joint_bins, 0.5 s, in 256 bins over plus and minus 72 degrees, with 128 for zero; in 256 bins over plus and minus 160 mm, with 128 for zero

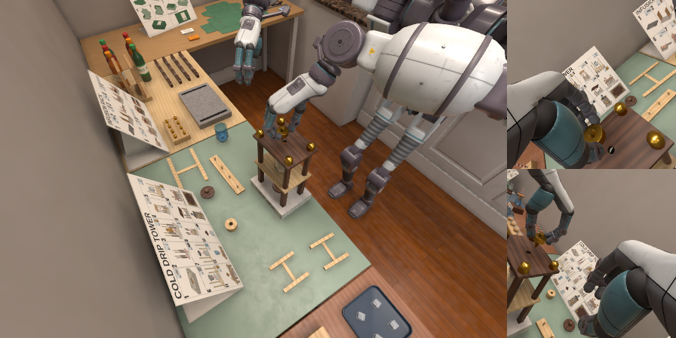R joints 137 77 -103 119 89 -38 11, 686 -274 394, 28 20 -94, 77 54 34, 37, tips 21 29 154, 34 86 155, 9 86 155. L joints 131 32 -96 108 71 -71 66, 727 -37 369, 1 0 -100, -96 26 -1, 26, tips 22 -35 153, 34 -83 155, 8 -80 154. Torso joints 469. Base. Camera 1063 317 861, -31 -49 -82, -81 58 -4

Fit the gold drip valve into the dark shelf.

128 128 128 128 128 128 128 79 128 128 128 128 128 128 128 128 128 128 128 128 130 127 127 131 24 128 128 128 128 128 128 128 128 128 129 128 128 128
